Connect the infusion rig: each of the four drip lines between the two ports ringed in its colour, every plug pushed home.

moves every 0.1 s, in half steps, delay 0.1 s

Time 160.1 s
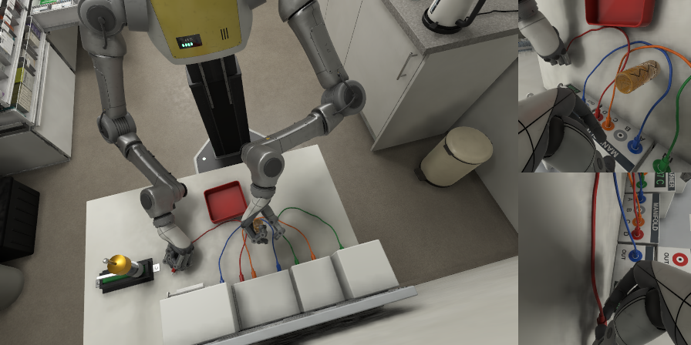C564 R424728279471559424592495461000t518537622i520560623m507547571r489545562e364698395 L501698293549553431585452522009t517467622i518430624m507453580r489457571e556669394

Rr500502499
Rm500501499r500501500
R501498503i501495497
R501496503
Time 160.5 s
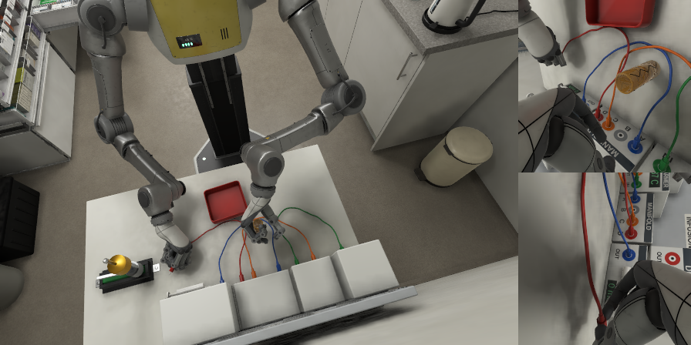C564 R424725279471559424592495461001t517537622i519561624m507548568r489546561e364698395 L501698294549553431585452522009t517467622i518430624m507453580r489457571e556669394

R504486497499496502500
R507474490499490506500
R512456481501484512500
R518440478502478517500t501506498i501494498
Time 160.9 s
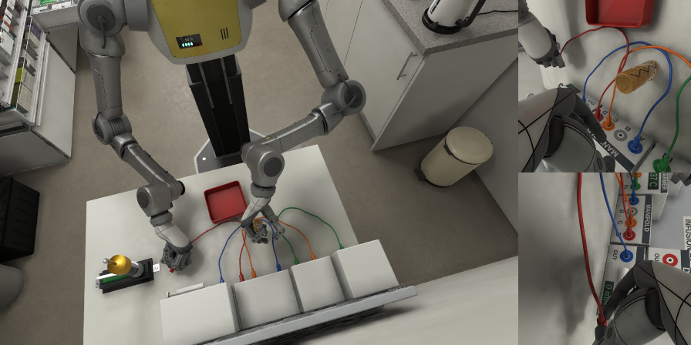C564 R425723278472558423593496464001t517537622i519561624m507548568r489546561e362696392 L501698294549553431585452522009t517467622i518430624m507453580r489457571e556669394

R529426479503474520500
R540424485505472521500t500507498i501493497
R550426495505470521500t501508497i502492496r500500499
R559432504504470522500t501510496i502491495
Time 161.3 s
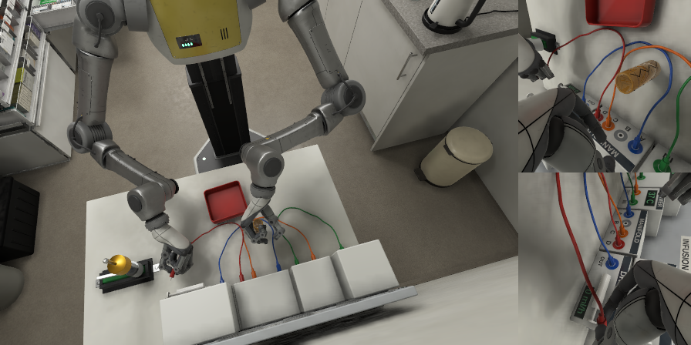C564 R432708273479556420598512482001t517537622i519561624m507548568r489546561e352680371 L501698293549553431585452522009t517467622i518430624m507453580r489457571e556669394

R568442513502470522500t501511496i502490495
R574454518503470520500t501512496i502489494
R581466517505470521500t501511496
R582476511504470522500t501511496
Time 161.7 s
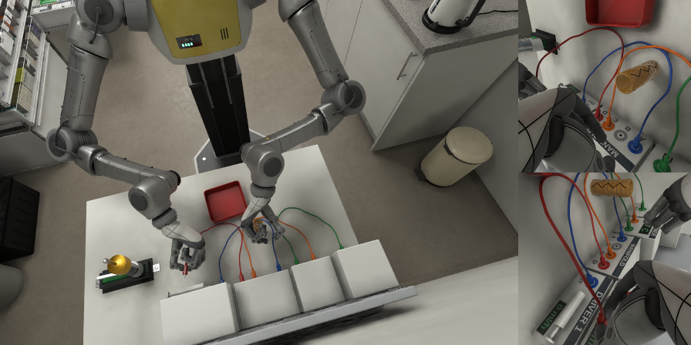C564 R444698274487554417597525501000t518538622i520560624m507548568r489546560e354671360 L501698293549553431585452523009t517467622i518430624m507453580r489457571e556669394

R578490498503472520500t501511496
R566500487504474518500
R546504481504480513500
R525502482503486508500
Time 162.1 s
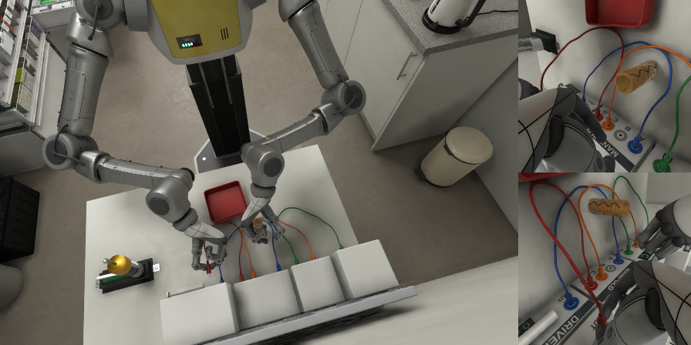C564 R460696274495555417590539520000t518538622i520560624m507548568r489546560e364661348 L501698293549553431585452522009t517467622i518430624m507453580r489457571e556669394

R511500492
Rt501508498i500493497m500501499
R499498502500500500500t501505499i500496498
R499498502
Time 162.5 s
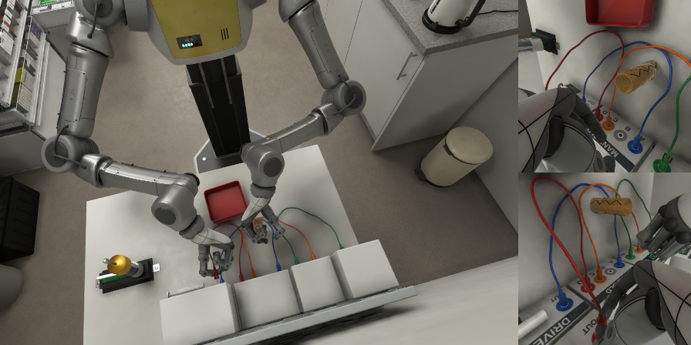C564 R464697271498556417587542526000t518538622i520560624m507548568r489546560e367658344 L501698293549553431585452522009t517467622i518430624m507453580r489457571e556669394

Ri500495498m500500501r500500501
hold
hold
R500500504
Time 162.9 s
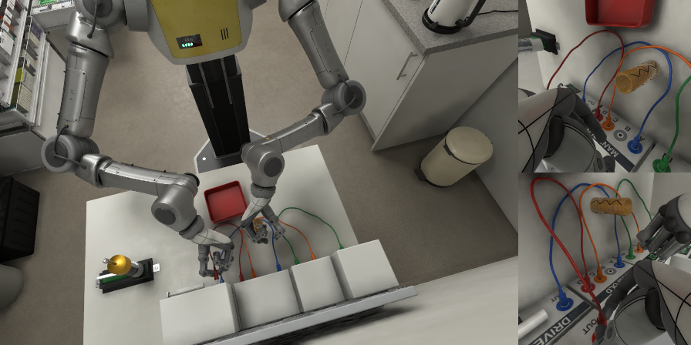C564 R464697271498556417587542526001t518538622i519561624m507549568r489546561e367658344 L501698293549553431585452522009t517467622i518430624m507453580r489457571e556669394

hold
hold
hold
R500496496496506500500t501509497i502490495m500499501r500500501
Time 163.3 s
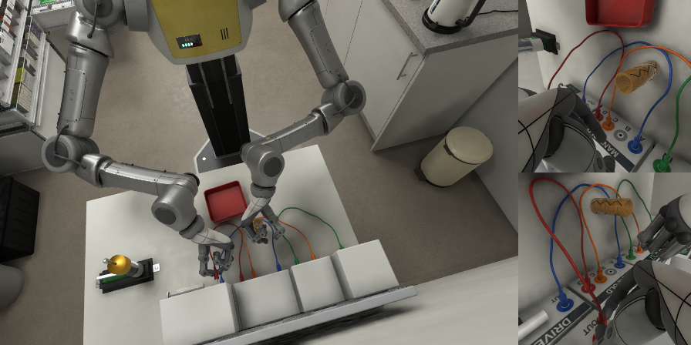C564 R464697271498556417587542526001t518538622i519561624m507549568r489546561e367658344 L501698294549553431585452522009t517467622i518430624m507453580r489457571e556669394

R503496490494510499500t502514495i503485492
R503498490496508500500t502516494i503484491
R502498492t502517493i503484491m500501499r500500499
R503498495t502516494
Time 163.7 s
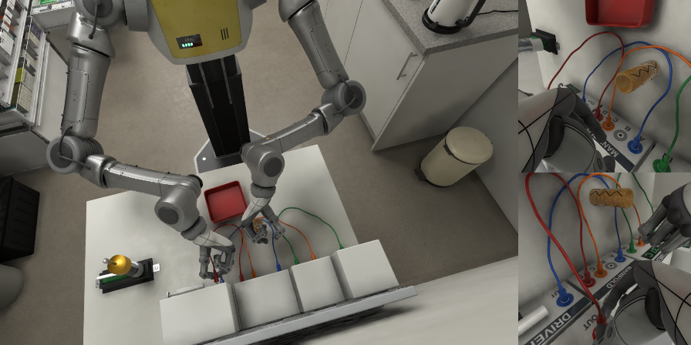C564 R464697269494554416588543521000t518538622i523560624m507548569r489546562e369660345 L501698293549553431585452522009t517467622i518430624m507453580r489457571e556669394

Rt502516494i498484491
R501498498t503518493i500482490
Rt503521491i500479487
R500496496t504524489i503476485
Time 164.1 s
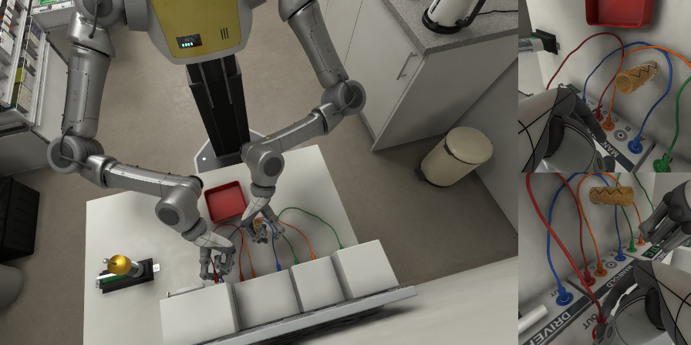C564 R464697268494554416588543521000t518538622i519560624m507549568r489546561e370659344 L501698294549553431585452522009t517467622i518430624m507453580r489457571e556669394

R500498496t504528486i506474482
R501498494t505531484i506471479
Rt505534481i507469476
R501498494t505534481
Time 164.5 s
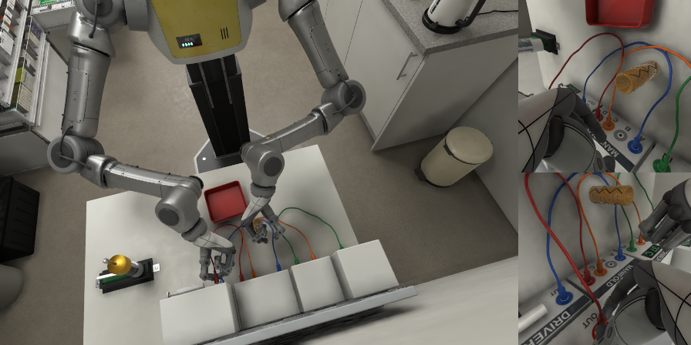C564 R464697268494554416588543521000t518538622i520560624m507549568r489546561e370659344 L501698294549553431585452523009t517467622i518430624m507453580r489457571e556669394

Rt505534481
Rt505534481
Rt505534481
Rt505534481
R502500492498502499500t505534481
R503500490t505534481
R503500490t505534481
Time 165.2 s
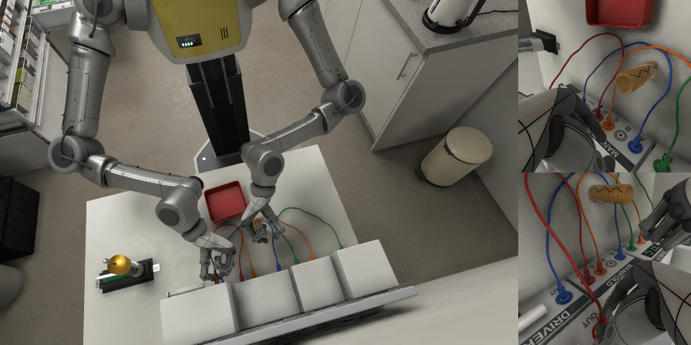C564 R464697268494553416588542520000t518538622i520560623m507549568r489546561e370659344 L501698294549553431585452523009t517467622i518430624m507453580r489457571e556669394

R502500488t505534482
R503502486t505534482
Rt505534482
Rt504534482
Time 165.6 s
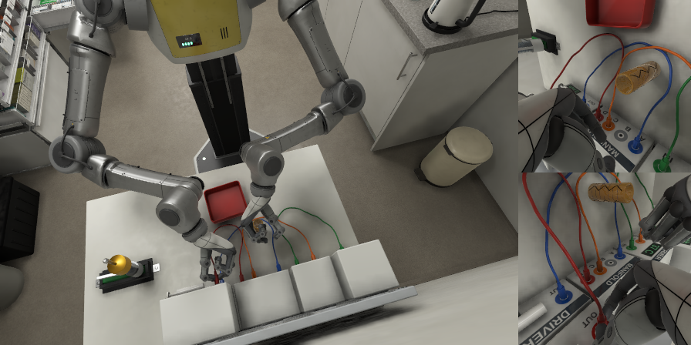C564 R464697267493553416588542520000t518538622i520560623m507549568r489546561e371660344 L501698294549553431585452523009t517467622i518430624m507453580r489457571e556669394

Rt504534482
Rt504534482
R502500488t504534482
Rt504534482
Rt504534482
R501502485t504534482
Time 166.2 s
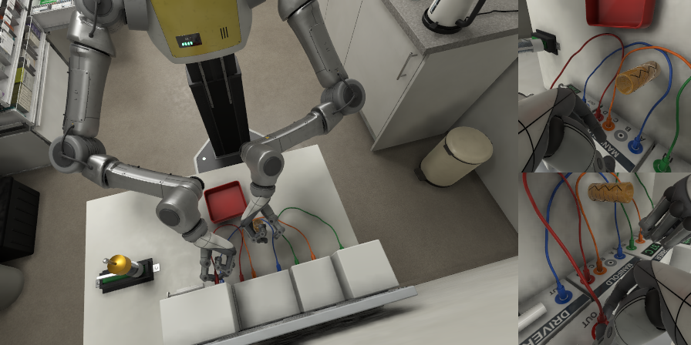C564 R464697267493553416588542520000t518538621i520560623m507549568r489546561e371660344 L501698294549553431585452523009t517467622i518430624m507453580r489457571e556669394

R502502483t504534482
Rt504534482
R502502483t504534482
Rt504534482
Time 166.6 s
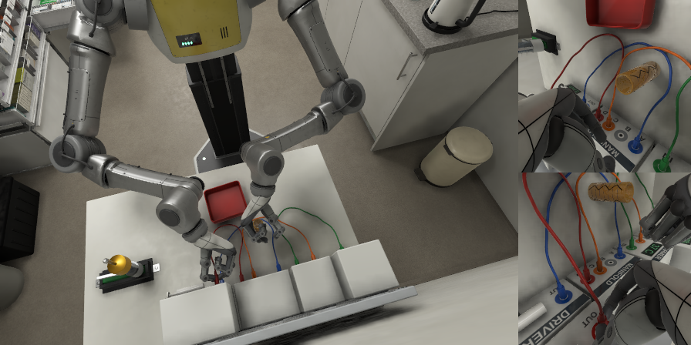C564 R464697267493553416588542520000t518538621i520560623m507549568r489546561e371660344 L501697294549553431585452523009t517467622i518430624m507453580r489457571e556669394

Rt504534482
Rt504534482
Rt504534482
Rt504534482
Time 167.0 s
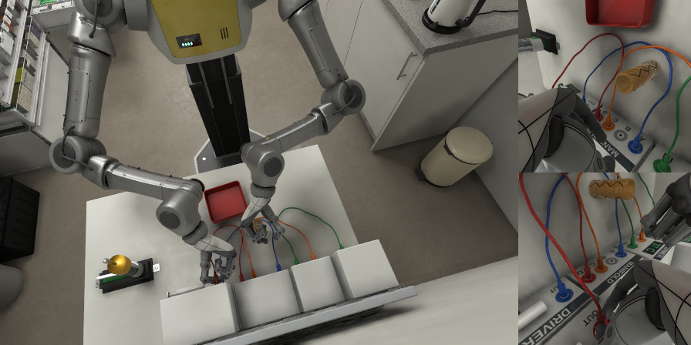C564 R464697266493553416588542520000t518538622i520560623m507549568r489546561e371660344 L501698294549553431585452522009t517467622i518430624m507453580r489457571e556669393

Rt504533483i506470478
R502498496t502517493i503484491
R501496503t500500499i500499500
R500496504t500499500i500501500
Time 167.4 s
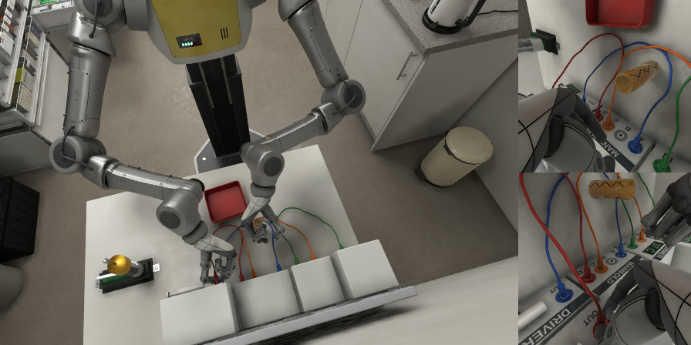C564 R464697266493553416588542520001t518537622i519560623m507549568r489546561e371660344 L501698294549553431585452522009t517467622i518430624m507453580r489457571e556669394

hold
R498496504502500501500t500499500i500501500
R495496509504498502500i500501500
R493498510506498501500t499497500i500503500
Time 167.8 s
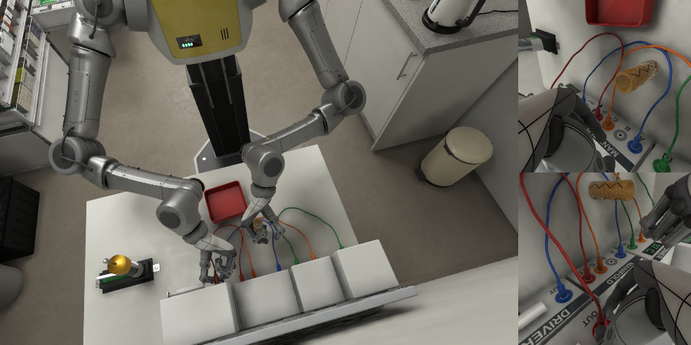C564 R464697267493554416588542520004t517535622i519562623m507549568r489546561e371660344 L501698293549553431585452522009t517467622i518430624m507453580r489457571e556669394

R493500510508498502500i500504500
R495498509508498502500t500499500i500502500m500500501r500500501
R499498506i499503500m500499505r500498505
Rt500501500m500499506r500497507
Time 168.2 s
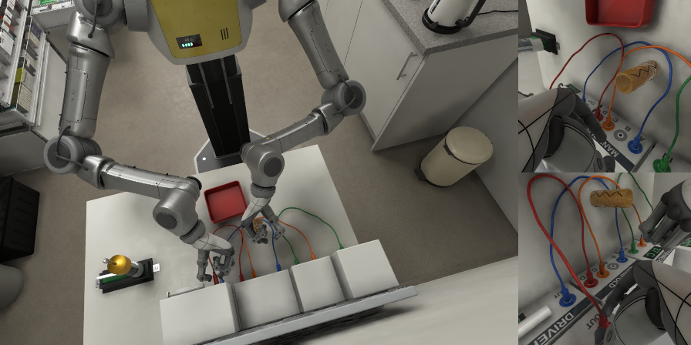C564 R463697268494558419587542524008t517533622i519566623m507549570r489546562e369657343 L501698293549553431585452522009t517467622i518430624m507453580r489457571e556669394

Rm500500506r500498507
Rt500499500m500499508r500499506
R498498504500496500500t500503500i500496500
R498498504502492501500t501504500r500500502
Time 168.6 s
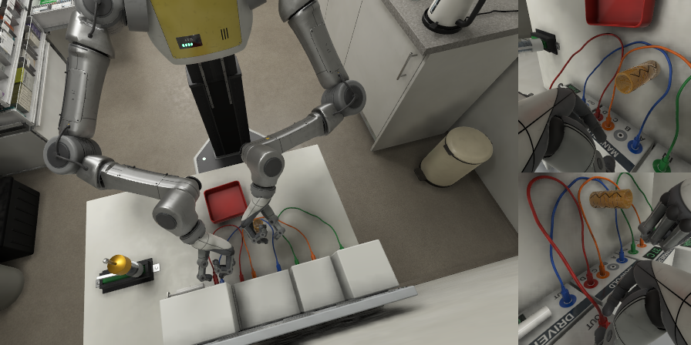C564 R463698268495558419587542525007t517534622i518567624m507547579r489543571e369657343 L501698294549553431585452522009t517467622i518430624m507453580r489457571e556669394

Ri501495500
Rt501504500i501495500
R501498503t501504500i501495500
Rt500507498i501493497r500500499
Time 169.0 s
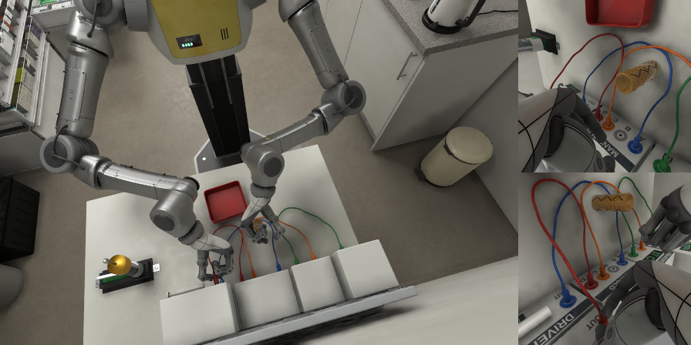C564 R463698268497559419586542527001t518538622i519563624m507547580r489543571e368656343 L501698294549553431585452522009t517467622i518430624m507453580r489457571e556669394

R502498501502502501500t502519491i504481488m500500497r500500497
R503496499504506502500t504531483i507472478
R504496500506510501500t504533482i507471477m500500496r500500497
R506496501508510502500t504534482i507470478m500500497r500500497
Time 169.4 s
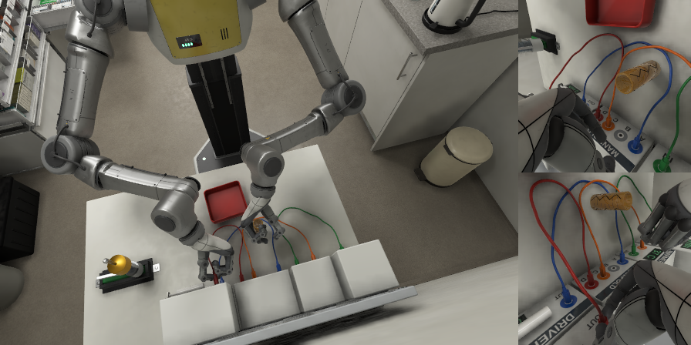C564 R463697268494560420587543526000t518539622i519561623m507547577r489543569e369655342 L501698294549553431585452522009t517467622i518430624m507453580r489457571e556669394

R504496500505508503500t504533482m500500497r500500497
Rt504533482m500500497r500500497
R503498499t504533482m500500497r500501497
Rt504533482m500500497r500501497
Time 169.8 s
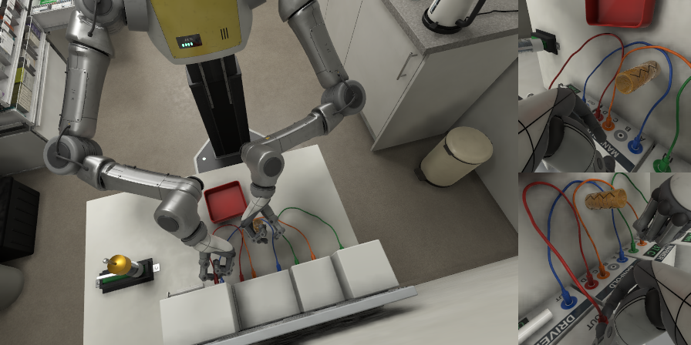C564 R463697268490563423588543523000t518539622i519561623m507547573r489543565e372655341 L501698294549553431585452522009t517467622i518430624m507453580r489457571e556669394

Rt504533482m500500497r500501497
Rt504533482m500500497r500501498
Rt504533482m500501497r500501498
R504498497502502501500t504533482r500501499
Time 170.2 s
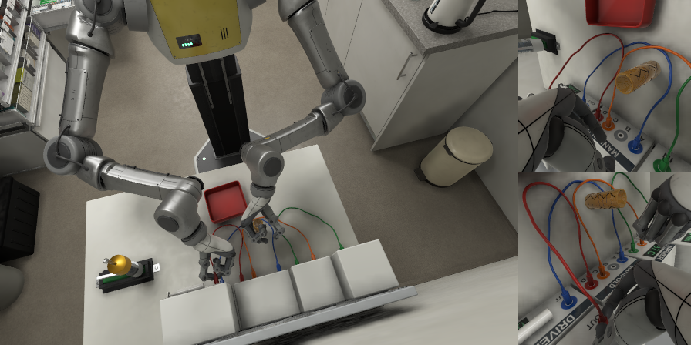C564 R463697268490563423588543523000t518539622i519561623m507547569r489545561e372655341 L501698294549553431585452522009t517467622i518430624m507453580r489457571e556669394

R506498497504506500500t504533482m500501499r500502499
R506498492504506500500t504533482
R507498486502504501500t504533482
R507500479t504533482
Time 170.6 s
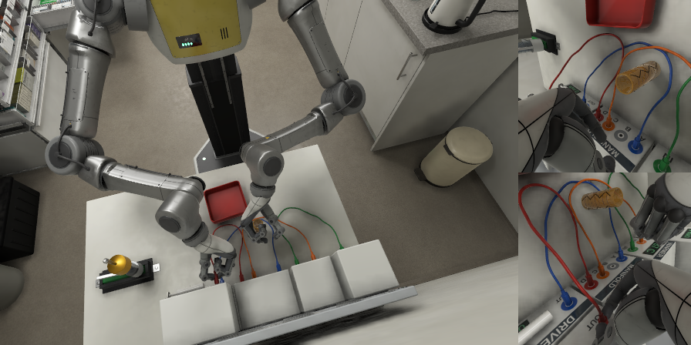C564 R464697268487565425588542521000t518539621i519561623m507548568r489547560e374655340 L501698294549553431585452523009t517467622i518430624m507453580r489457571e556669394

R506500476t504533482
R505500478t504533482
R503500486t504533482
Rt504533482
